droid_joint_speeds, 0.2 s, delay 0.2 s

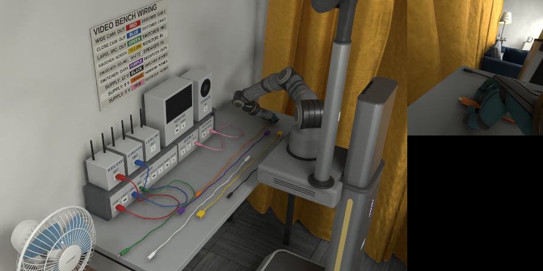R joints 54 81 41 66 93 -93 20, 375 -373 9, -1 -62 -79, -100 2 0, 12, tips 14 22 90, 14 56 91, 6 36 62. Torso joints 590. Base. Camera -453 1535 1174, 46 -72 -52, -84 -54 0

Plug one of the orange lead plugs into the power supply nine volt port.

[-0.01, 0.02, -0.01, -0.04, 0.00, 0.01, -0.01, 0.86, 0.000, 0.000, 0.000, 0.000, 0.000, 0.000, 0.000, 0.000, 0.000, 0.000, 0.000, 0.000, 0.00]
